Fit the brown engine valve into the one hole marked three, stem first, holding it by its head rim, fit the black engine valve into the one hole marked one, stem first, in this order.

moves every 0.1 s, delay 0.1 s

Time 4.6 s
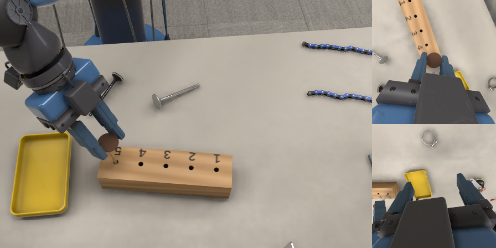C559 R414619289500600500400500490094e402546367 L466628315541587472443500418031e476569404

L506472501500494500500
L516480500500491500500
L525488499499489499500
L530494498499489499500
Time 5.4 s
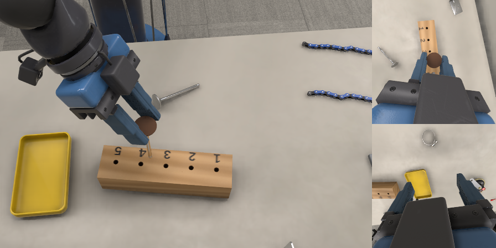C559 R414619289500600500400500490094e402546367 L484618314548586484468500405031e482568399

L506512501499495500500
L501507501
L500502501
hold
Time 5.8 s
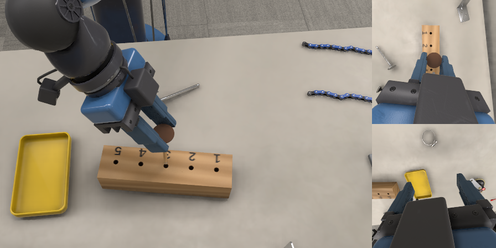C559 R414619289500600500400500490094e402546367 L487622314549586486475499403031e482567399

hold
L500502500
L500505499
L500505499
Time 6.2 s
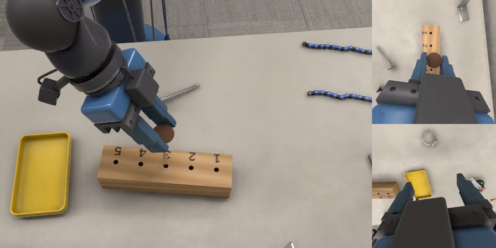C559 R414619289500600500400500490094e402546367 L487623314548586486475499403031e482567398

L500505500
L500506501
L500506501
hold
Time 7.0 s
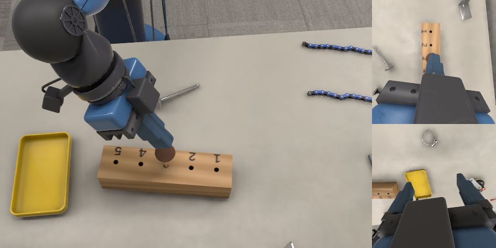C559 R414619289500600500400500490094e402546367 L487626314548586486475499403000e482567398

hold
L500500500500500500540
L500500500500500500540
L500499500500500500540
L500499501500500500540
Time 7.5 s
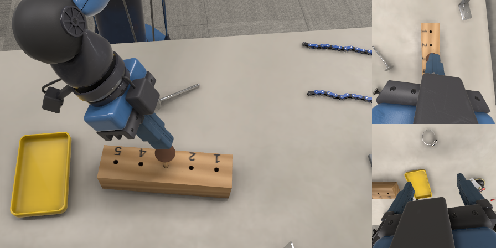C559 R414619289500600500400500490094e402546367 L487626314548586486475499403013e482567398

L500500501500500500536
hold
hold
L500499500
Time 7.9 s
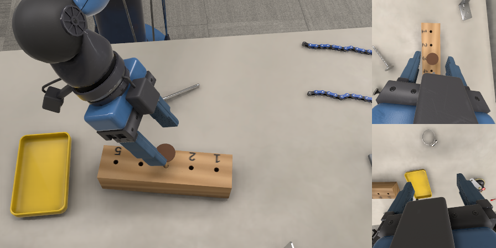C559 R414619289500600500400500490094e402546367 L487626314548586486475499403057e482567398

L500507500
L500520500
L500525500
L500522500
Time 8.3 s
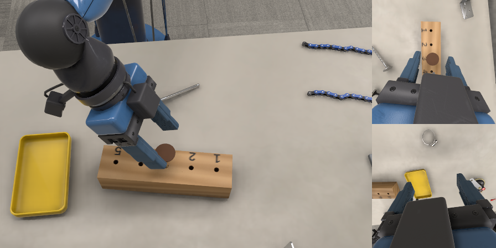C559 R414619289500600500400500490094e402546367 L488632314549586487475499403057e482566397

L500514500
hold
hold
L500500501500500500460
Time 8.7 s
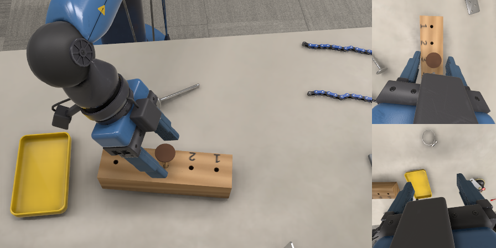C559 R414619289500600500400500490094e402546367 L488637314549586486475499403057e481565396

L500500500500500500460
L500499500500500500460
hold
hold
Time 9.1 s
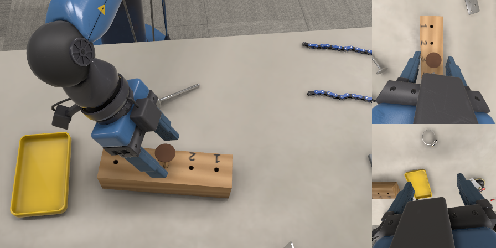C559 R414619289500600500400500490094e402546367 L488637314549586487475499403053e481565396

L500500500500500500460
L500500500500500500468
hold
hold
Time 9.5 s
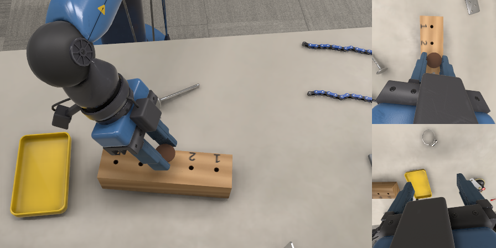C559 R414619289500600500400500490094e402546367 L488637314549586487475499403031e481565396

L500501500
hold
hold
L500501500499500500523
hold
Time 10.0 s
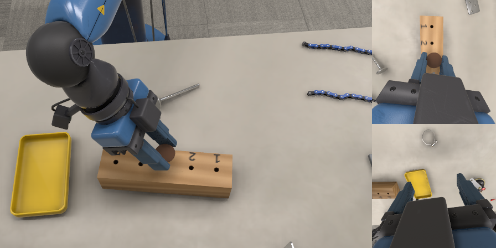C559 R414619289500600500400500490094e402546367 L488637314549586486475499403031e481565396

hold
hold
hold
hold
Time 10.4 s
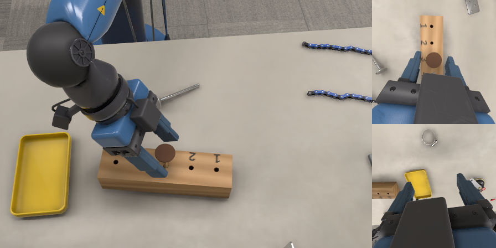C559 R414619289500600500400500490094e402546367 L488637314549586486475499403054e481565396

L498492501
L493478503
L489468504
L488465504
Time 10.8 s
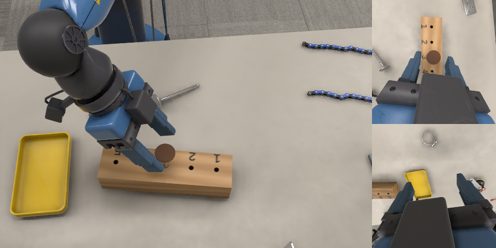C559 R414619289500600500400500490094e402546367 L485629315549586486475498403054e481567398

L491474503501500500500
L496488501
L499497500
hold
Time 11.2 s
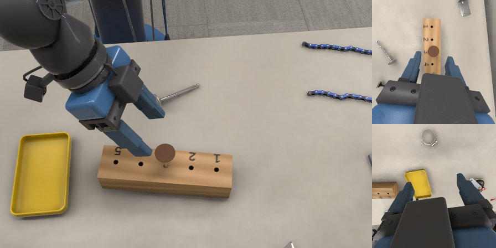C559 R414619289500600500400500490094e402546367 L483622315548586486475499403054e480567399

hold
L498501502497495506500
L497502504495491511500
L496503508495489513500
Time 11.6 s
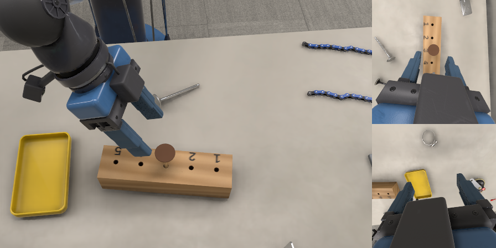C559 R414619289500600500400500490094e402546367 L482622316542590486482493402054e482568400

L495505512494489513500
L494506515494489513500
L493507518495489513500
L492507520494489513500
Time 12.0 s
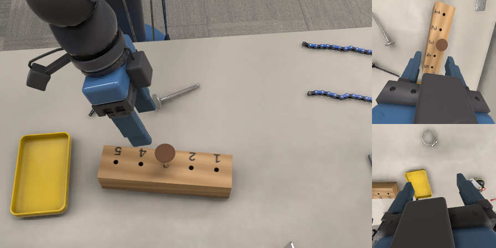C559 R414619289500600500400500490094e402546367 L479625322526595485501484401054e486574408

L491508523494489513500
L491509525495489513500
L491509526495489513500
L490510527494489513500
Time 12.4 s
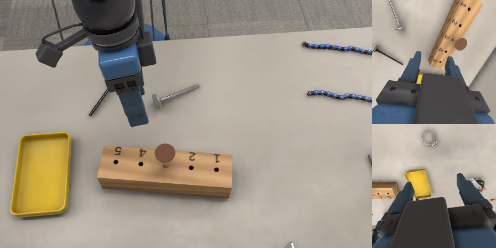C559 R414619289500600500400500490094e402546367 L475629333509597479521478405054e490581422

L490510528494489513500
L490510529495489513500
L490511529495489513500
L490511528494489513500
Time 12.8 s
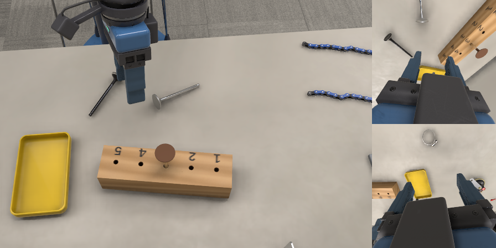C559 R414619289500600500400500490094e402546367 L471633346494596472542476412054e495585439

L490510527494489513500
L490510526494490513500
L490511525494490513497
L491511524494489513497
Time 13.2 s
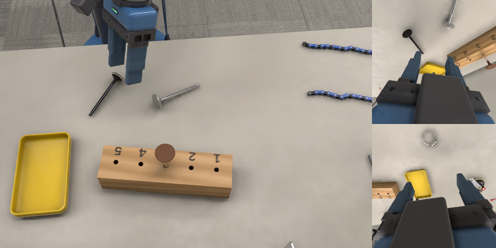C559 R414619289500600500400500490094e402546367 L467638357481590461560479423054e500586457

L492509522494489513500
L492508519494489513500
L493508516494489513500
L494508513495489513500
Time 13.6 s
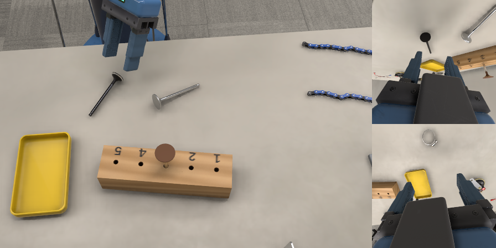C559 R414619289500600500400500490094e402546367 L464642366472582450576487436051e504584471

L495507510495490513500
L496506506494490513500
L497505502494490512500
L499503500496493508500
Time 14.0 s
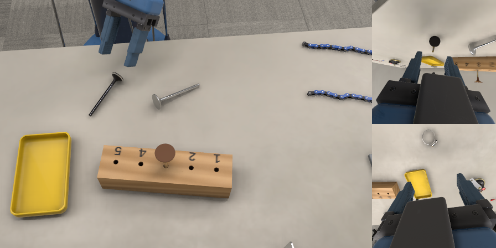C559 R414619289500600500400500490094e402546367 L462645369466571439586498450051e507582478

L500501500
hold
hold
L498508496
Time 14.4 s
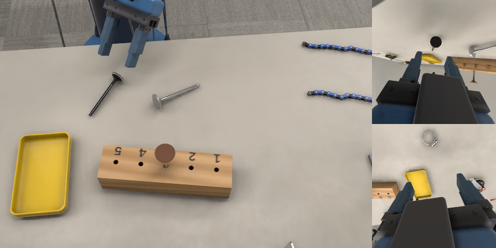C559 R414619289500600500400500490094e402546367 L462645369465569437588500452051e507582478

L496517492
L495520492
L496518494
L498515497
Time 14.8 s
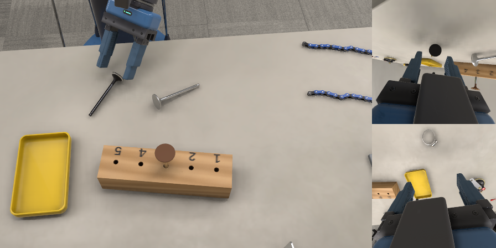C559 R414619289500600500400500490094e402546367 L460653365465569437588500452051e506583473

L500510499
L500505500
L500501500
hold
